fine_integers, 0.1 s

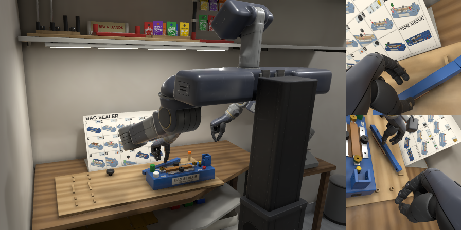R 473 -266 180, 0 0 -100, 70 71 0, 0, tips 10 45 123, 22 51 125, 6 45 64, -10 42 57, -22 41 52. L 585 -8 74, 0 0 -100, -96 -27 0, 32, tips 15 -23 124, 23 -70 126, 6 -71 125, -10 -40 66, -21 -39 60. Base. Camera -609 642 657, 83 -49 -25, -50 -86 3
47291,-26645,17987,11879,29041,39,0,1026,4458,12270,2211,5136,12453,649,4460,6391,-993,4223,5736,-2171,4146,5182,58490,-793,7390,24988,-19020,39,3215,1467,-2332,12417,2349,-7041,12550,610,-7052,12495,-959,-4027,6614,-2136,-3900,5962,0,0,0

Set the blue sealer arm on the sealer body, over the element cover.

47285,-26655,17986,11881,29042,33,33,1225,5558,11770,2311,4036,11953,650,4361,6723,-1002,4172,5891,-2113,4087,5403,58550,-758,6819,24990,-19019,37,3241,1446,-2315,12416,2350,-7068,12513,606,-7059,12491,-963,-4005,6661,-2135,-3910,5930,-9,-6,-2
